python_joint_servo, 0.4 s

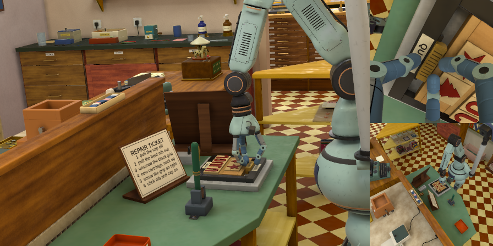R joints -9 20 137 8 22 1, 287 64 55, -10 5 -99, 99 1 -10, 24, tips 0 -24 147, 14 11 144, -14 11 145. Torso joints 299. Base. Camera -141 1678 650, 35 -90 -26, -94 -34 -8
arm.servo_j([-0.156, 0.354, 2.396, 0.131, 0.383, 0.025])
arm.gripper.move(0.024)
arm.move_thumb(0.000, -0.024, 0.147)
arm.move_index(0.014, 0.011, 0.144)
arm.move_middle(-0.014, 0.011, 0.145)
torso.move(0.299)
base.move(0.000, 0.000, 0.000)

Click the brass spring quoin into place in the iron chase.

arm.servo_j([-0.213, 0.288, 2.485, -0.076, 0.267, 0.269])
arm.gripper.move(0.026)
arm.move_index(0.016, 0.011, 0.146)
arm.move_middle(-0.016, 0.012, 0.146)
